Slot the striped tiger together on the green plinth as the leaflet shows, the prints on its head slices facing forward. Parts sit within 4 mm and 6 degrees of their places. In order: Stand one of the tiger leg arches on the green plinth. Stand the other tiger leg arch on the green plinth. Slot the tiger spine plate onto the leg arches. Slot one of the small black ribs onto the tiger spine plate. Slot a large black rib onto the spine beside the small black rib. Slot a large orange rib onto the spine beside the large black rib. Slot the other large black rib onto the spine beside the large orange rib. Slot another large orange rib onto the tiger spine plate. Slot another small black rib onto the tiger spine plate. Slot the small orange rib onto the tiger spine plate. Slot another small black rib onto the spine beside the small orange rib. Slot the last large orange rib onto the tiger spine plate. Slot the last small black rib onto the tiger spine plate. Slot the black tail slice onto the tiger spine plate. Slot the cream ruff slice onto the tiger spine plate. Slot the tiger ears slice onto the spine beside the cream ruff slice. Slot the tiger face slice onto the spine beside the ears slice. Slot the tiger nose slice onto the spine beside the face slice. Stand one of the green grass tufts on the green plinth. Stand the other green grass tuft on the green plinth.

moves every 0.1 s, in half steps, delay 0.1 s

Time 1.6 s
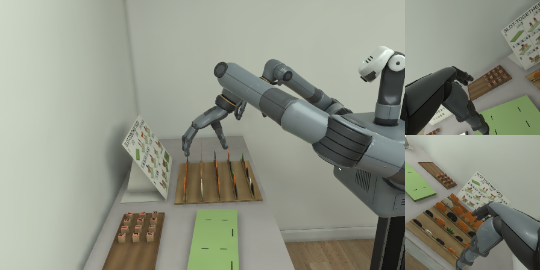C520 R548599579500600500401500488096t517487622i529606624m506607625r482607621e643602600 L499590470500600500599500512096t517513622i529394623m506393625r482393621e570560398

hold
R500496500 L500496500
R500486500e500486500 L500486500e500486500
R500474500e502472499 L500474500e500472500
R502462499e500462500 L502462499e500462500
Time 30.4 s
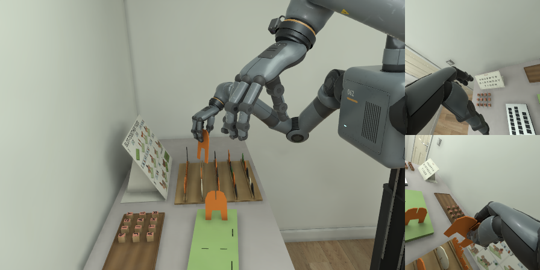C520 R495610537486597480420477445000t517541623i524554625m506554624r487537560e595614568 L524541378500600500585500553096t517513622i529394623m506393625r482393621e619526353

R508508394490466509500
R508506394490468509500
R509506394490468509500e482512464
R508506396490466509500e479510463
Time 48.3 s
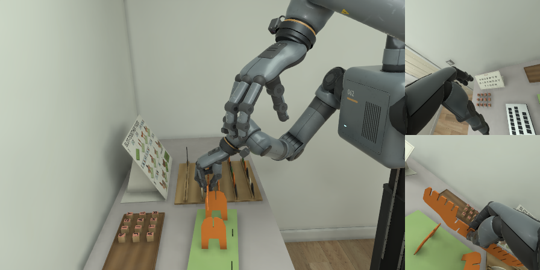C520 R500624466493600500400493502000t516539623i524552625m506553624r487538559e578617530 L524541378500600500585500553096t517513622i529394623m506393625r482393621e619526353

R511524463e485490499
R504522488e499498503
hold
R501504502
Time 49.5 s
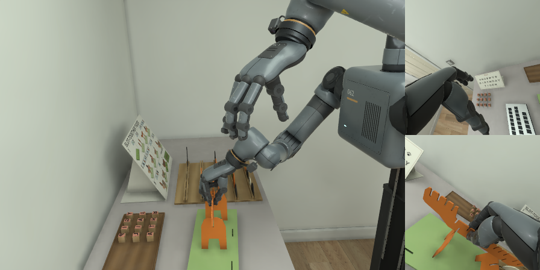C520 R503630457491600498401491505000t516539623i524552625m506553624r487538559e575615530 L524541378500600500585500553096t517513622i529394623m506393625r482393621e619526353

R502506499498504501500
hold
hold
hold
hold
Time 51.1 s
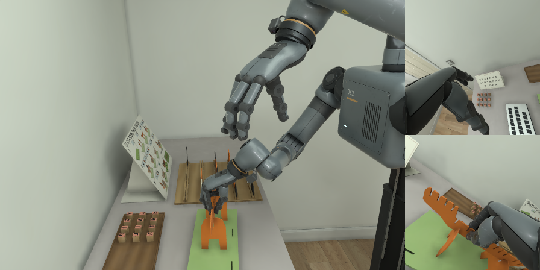C520 R503638457490599497401490509000t516539623i524552625m506553624r487538559e579617530 L524541377500600500585500553096t517513622i529394623m506393625r482393621e619526353

R501510502
hold
hold
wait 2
R499500498504500499500
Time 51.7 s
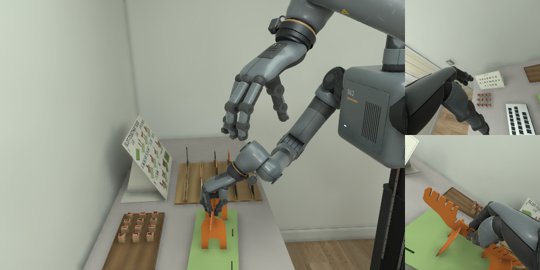C520 R503639457490599497401490509000t516539623i524552625m506553624r487538559e579618531 L524541377500600500585500553096t517513622i529394623m506393625r482393621e619526353

R500500494508500498500
R500506494508500498500
R499510498
R499508504
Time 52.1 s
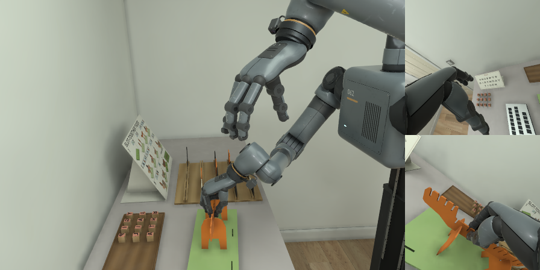C520 R503640456492600502401491508000t516539623i524552625m506553624r487538559e578617529 L524541377500600500585500553096t517513622i529394623m506393625r482393621e619526353

R501502510
R501500510496500501500
R502502506492500501500
R501506502492500501500
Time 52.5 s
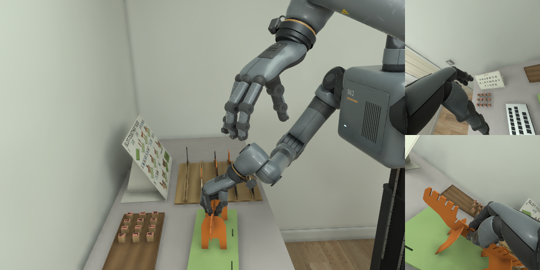C520 R503641458491600500401491508000t516539623i524552625m506553624r487538559e579617530 L524541378500600500585500553096t517513622i529394623m506393625r482393621e619526353

R500506500
R499504498498500501500
hold
hold
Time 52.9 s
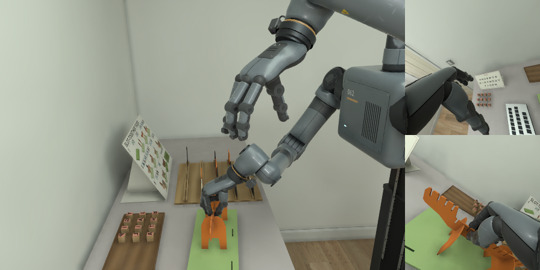C520 R503642457491600497401491509000t516539623i524552625m506553624r487538559e580618531 L524541377500600500585500553096t517513622i529394623m506393625r482393621e619526353

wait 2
R502506499500498500500
R501512497
R501514497
R499512498
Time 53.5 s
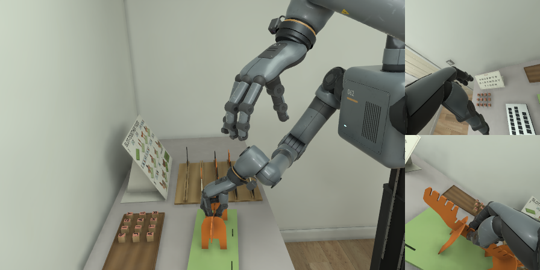C520 R503644457491600497401491508000t516539623i524552625m506553624r487538559e581618531 L524541377500600500585500553096t517513622i529394623m506393625r482393621e619526353

R500508500
hold
hold
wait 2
R500500500t503516494i499490496m500494497
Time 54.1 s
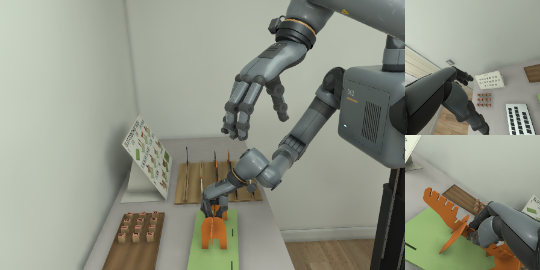C520 R503645457491600497401491508000t516539623i524552625m506553624r487538559e581619531 L524541377500600500585500553096t517513622i529394623m506393625r482393621e619526353

Rt501500500i500499500m500499500
Rt500499500i500501500m500501500
Rt500499500i500503500m500502500
Rt500499500i500502500m500502500
Rt500499500i500505501m500503500
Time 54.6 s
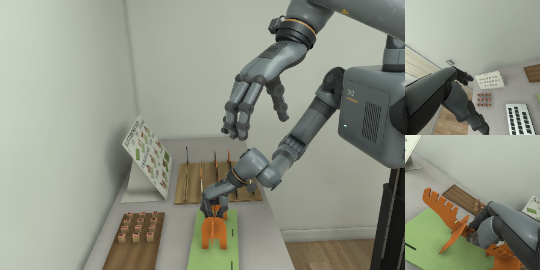C520 R503645457491600497401491508001t516536624i524552625m506554624r487538559e581619531 L524541377500600500585500553096t517513622i529394623m506393625r482393621e619526353

Rt500492499i501514499m500508500r500501503
Rt500486499i502521497m500512500r500501504
Rt500490500i501515498r500502506
Rt500496501i501506500
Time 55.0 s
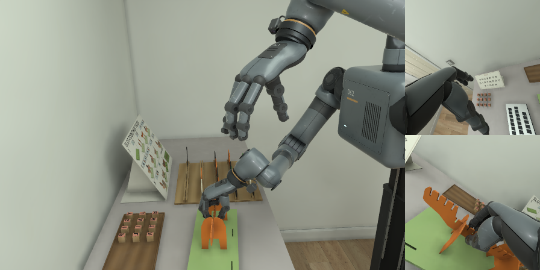C520 R503645457491600497401491508017t516529623i525563625m506562624r487538561e581619531 L524541377500600500585500553096t517513622i529394623m506393625r482393621e619526353

Ri500499501r500501503
hold
R500490500e493496504
R500474500t500501500i500499500
